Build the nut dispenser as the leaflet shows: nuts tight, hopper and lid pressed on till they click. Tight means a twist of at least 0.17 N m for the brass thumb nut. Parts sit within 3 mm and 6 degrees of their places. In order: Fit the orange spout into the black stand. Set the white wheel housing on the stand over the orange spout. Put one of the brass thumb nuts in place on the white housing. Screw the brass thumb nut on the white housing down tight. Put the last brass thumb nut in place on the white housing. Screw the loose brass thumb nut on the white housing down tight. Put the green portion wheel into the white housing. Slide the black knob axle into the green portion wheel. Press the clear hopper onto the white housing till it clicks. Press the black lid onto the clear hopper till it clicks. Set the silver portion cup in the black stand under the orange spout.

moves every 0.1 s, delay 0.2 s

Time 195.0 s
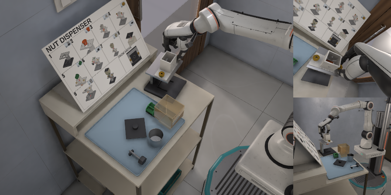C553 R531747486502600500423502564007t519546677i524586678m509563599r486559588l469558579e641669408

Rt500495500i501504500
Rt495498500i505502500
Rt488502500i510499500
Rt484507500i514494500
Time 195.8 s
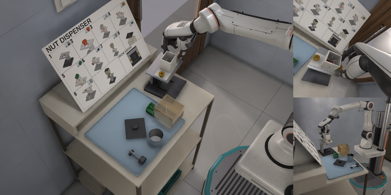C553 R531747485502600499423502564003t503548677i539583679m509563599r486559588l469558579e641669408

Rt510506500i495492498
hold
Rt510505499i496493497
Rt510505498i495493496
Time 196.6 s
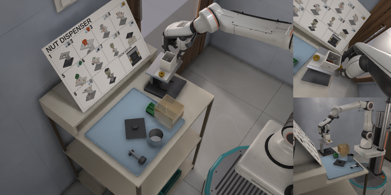C553 R531747486502600499423502564002t511550676i533582678m509563599r486559588l469558579e641669408

Rt510510497
Rt504499500i497500500
Rt502497499i499502499
Rt502496499i500504499
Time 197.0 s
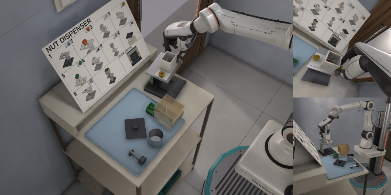C553 R531747486502600499423502564008t519546677i523586678m509563599r486559588l469558579e641669408

Rt499497500i503503500
Rt491500500i508501500
Rt485505500i513496500
Rt485509500i514492500
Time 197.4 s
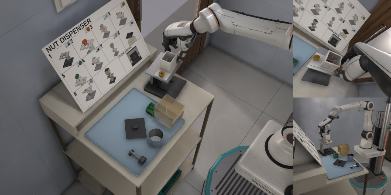C553 R531747485502600499423502564013t521542676i523589678m509563599r486559588l469558579e641669408

Rt491509500i508492500
Rt500509499i501491499
Rt507510499i495489498
Rt509510499i494489497
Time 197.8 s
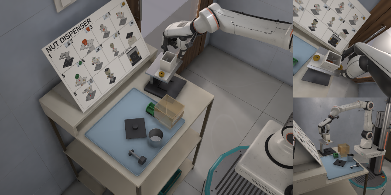C553 R531747485502600499423502564001t503550677i539581678m509563599r486559588l469558579e641669408

Rt510506500i495492498
hold
Rt511505499i495493497
Rt512505498i494493496
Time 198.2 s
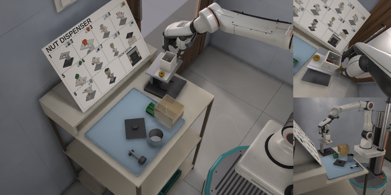C553 R531747485502600499423502564000t506553677i536579679m509563599r486559588l469558579e641669408

Rt513506498i493493496
Rt513507497i493492496
Rt513509497i494491496
Rt511510497i495489496
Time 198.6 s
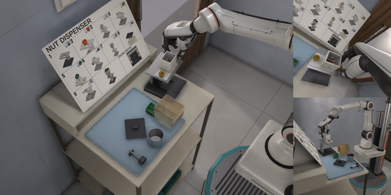C553 R531747486502600499423502564004t512548677i530584679m509563599r486559588l469558579e641669408

Rt509511497
Rt502498500i498501500
Rt501495500i500504500
Rt499495500i501504500
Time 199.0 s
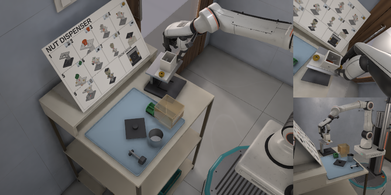C553 R531747486502600500423502564007t521546677i522586678m509563599r486559588l469558579e641669408

Rt494498500i506502500
Rt487503500i512498500
Rt484508500i514493500
Rt488509499i511492499
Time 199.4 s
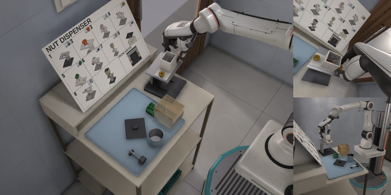C553 R531747485502600499423502564014t519541677i525589678m509563599r486559588l469558579e641669408

Rt497509499i504492499
Rt505510499i497490498
Rt509511499i494489498
Rt510506500i495492498
